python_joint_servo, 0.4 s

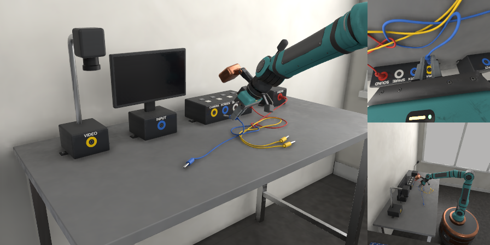R joints 16 1 114 29 36 -47, 745 -127 858, 57 13 -81, -21 98 1, 12. Camera -95 719 1235, 77 -56 -32, -59 -81 -1
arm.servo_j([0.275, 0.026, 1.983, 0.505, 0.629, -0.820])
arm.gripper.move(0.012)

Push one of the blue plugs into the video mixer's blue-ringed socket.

arm.servo_j([0.298, 0.073, 1.942, 0.351, 0.550, -0.556])
arm.gripper.move(0.000)
